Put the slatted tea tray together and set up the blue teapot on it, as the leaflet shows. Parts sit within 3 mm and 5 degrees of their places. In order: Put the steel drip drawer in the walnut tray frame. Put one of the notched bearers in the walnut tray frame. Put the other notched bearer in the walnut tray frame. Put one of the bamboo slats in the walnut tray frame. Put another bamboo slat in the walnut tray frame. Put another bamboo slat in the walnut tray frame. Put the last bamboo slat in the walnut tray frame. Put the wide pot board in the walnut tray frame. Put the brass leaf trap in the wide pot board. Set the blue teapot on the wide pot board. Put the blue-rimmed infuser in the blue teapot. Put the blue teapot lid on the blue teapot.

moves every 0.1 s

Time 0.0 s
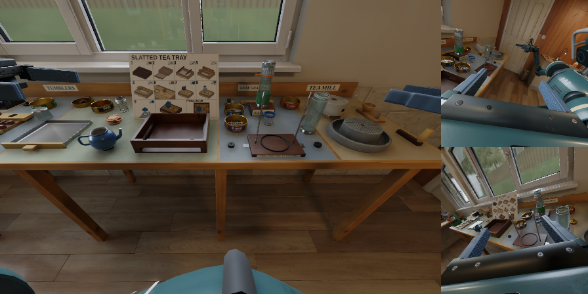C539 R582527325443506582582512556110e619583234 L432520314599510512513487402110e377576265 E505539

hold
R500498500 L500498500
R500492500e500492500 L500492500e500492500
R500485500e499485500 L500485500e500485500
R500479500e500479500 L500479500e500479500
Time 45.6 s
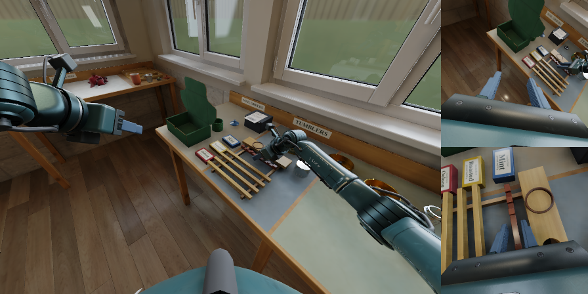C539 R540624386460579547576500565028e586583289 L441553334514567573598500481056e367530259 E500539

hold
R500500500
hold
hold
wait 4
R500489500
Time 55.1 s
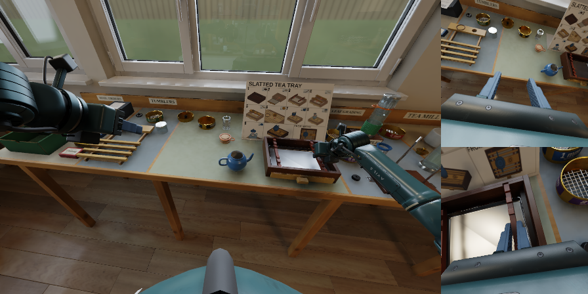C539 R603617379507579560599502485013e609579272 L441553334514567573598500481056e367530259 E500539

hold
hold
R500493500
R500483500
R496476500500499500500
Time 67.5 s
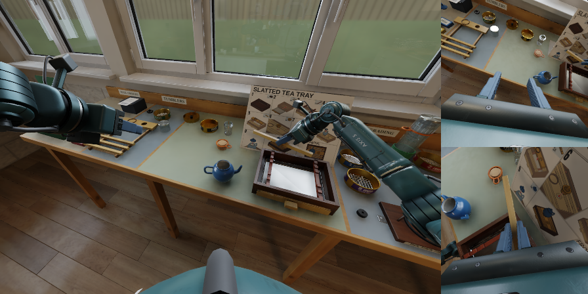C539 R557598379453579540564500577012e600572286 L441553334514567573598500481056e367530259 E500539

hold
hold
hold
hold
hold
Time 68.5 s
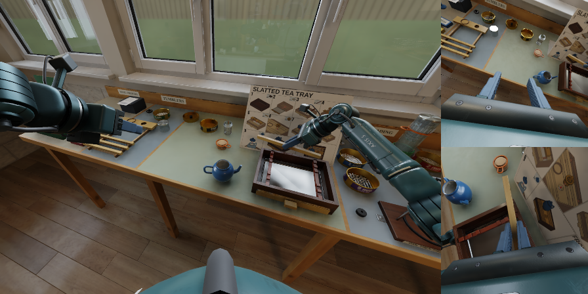C539 R564601375447579531551500586012e602571285 L441554334514567573598500481056e367530259 E500539

R525512488499484500500
R523513489500485500500
R515516492500490500500
R507517496500496500500
R502511499
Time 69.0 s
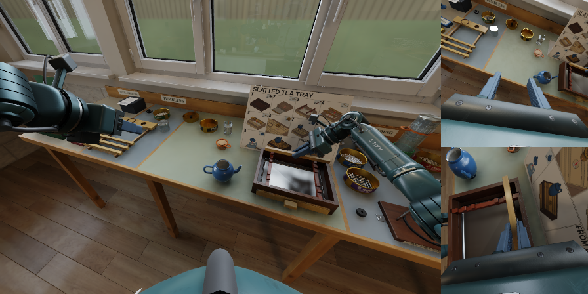C539 R573609371442579521535500594012e603571284 L441554334514567573598500481056e367530259 E500539

R500504500
hold
hold
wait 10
R499499501
hold
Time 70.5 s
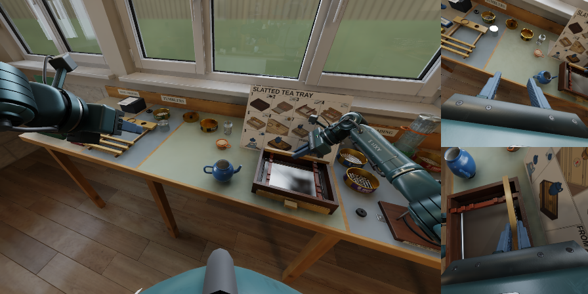C539 R572609371442579521535500594012e603572284 L441554334514567573598500481056e367530259 E500539

R500500500
hold
R500500500500499500500
R498500501
R496502501
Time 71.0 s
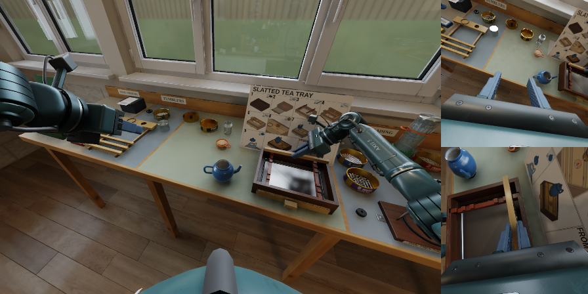C539 R572609371442579521534500594012e602571285 L441554334514567573598500481056e367530259 E500539

R498506500
R499508500
R500508500
R500507500
R500506500
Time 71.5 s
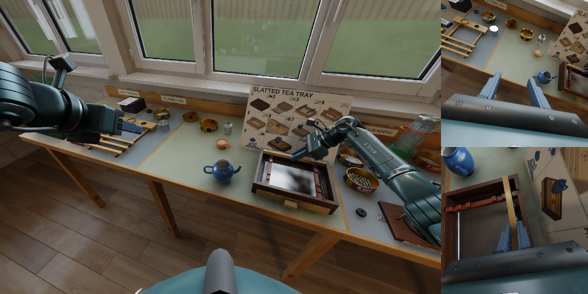C539 R572613371442579521534500594012e602573285 L441553334514567573598500481056e367530259 E500539

R500506500
R500505501
R500503502
R499503500
R498503497
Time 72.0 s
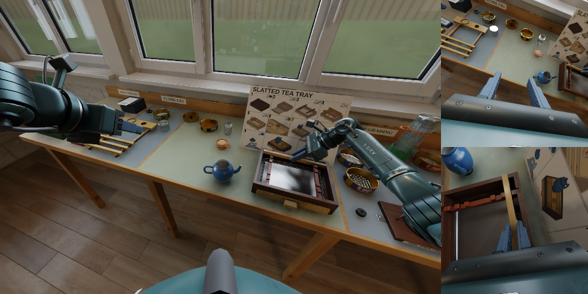C539 R572614371442579521534500594012e601573285 L441554334514567573598500481056e367530259 E500539

R499504499
R500504502
R500503502500499500500
R499503500
hold
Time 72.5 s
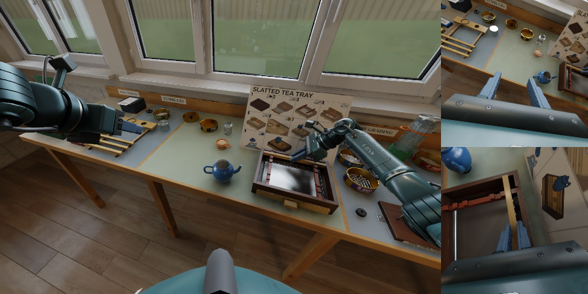C539 R572615371443580521534500594012e601573285 L441553334514567573598500481056e367530259 E500539

hold
hold
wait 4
R499502500500500501510
R499502500500500501504
hold
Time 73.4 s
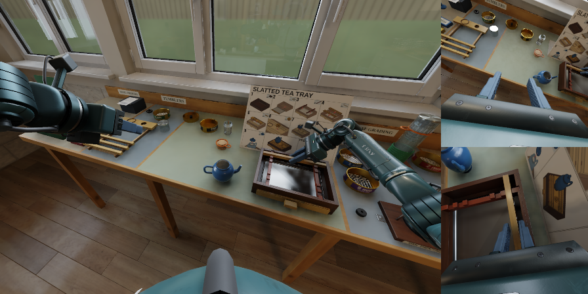C539 R571615371443579521534500594017e601573285 L441553334514567573598500481056e367530259 E500539

hold
R500493500
R500480500
R493474503500503500513
R480476507500509500500
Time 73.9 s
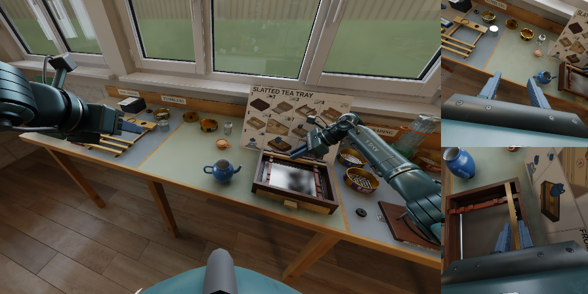C539 R570609372443579522535500594022e602572285 L441553334514567573598500481056e367530259 E500539

R469482511500515500500
R463487513500518500500
R464491512500517500500
R469494510500515501500
R479496507501510501500
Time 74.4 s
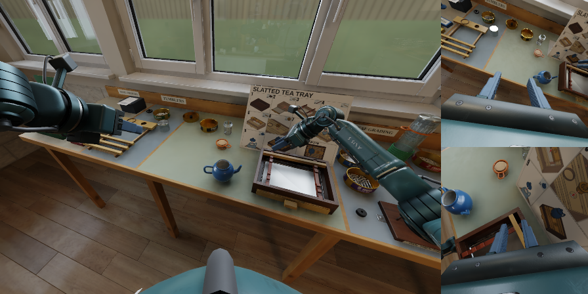C539 R554602377450579536559500581029e599573287 L441554334514567573598500481056e367530259 E500539

R491498503
R498500501500501500500
hold
hold
B502501503
